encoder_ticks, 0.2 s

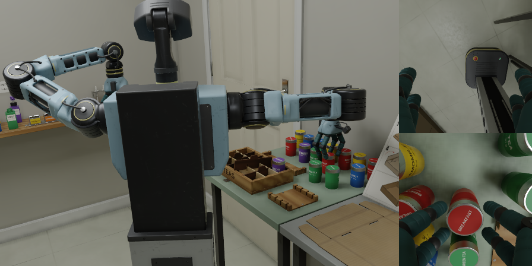R joints 62 88 -71 87 -89 82 58, 403 -540 80, -1 3 -100, -50 87 3, 41, tips 19 -29 130, 19 29 130, -19 29 131, -19 -28 130. L joints 139 63 -111 125 -59 98 -30, 345 222 293, 0 0 -100, 0 -100 0, 112, tips 19 66 131, 19 -66 131, -19 -66 131, -19 66 131. Torso joints 667. Base. Camera -1002 -151 649, 95 6 -31, 5 -100 -7
2755,3055,1242,3040,1038,2982,2712,41,19,-29,130,19,29,130,-19,29,131,-19,-28,130,3635,2770,785,3475,1376,3158,1707,112,19,66,131,19,-66,131,-19,-66,131,-19,66,131,667,0,0,2048

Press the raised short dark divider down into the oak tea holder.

2756,3055,1242,3041,1038,2984,2713,43,19,-30,131,19,30,131,-19,30,131,-19,-30,131,3635,2770,785,3475,1376,3158,1707,112,19,66,131,19,-66,131,-19,-66,131,-19,66,131,667,0,0,2048
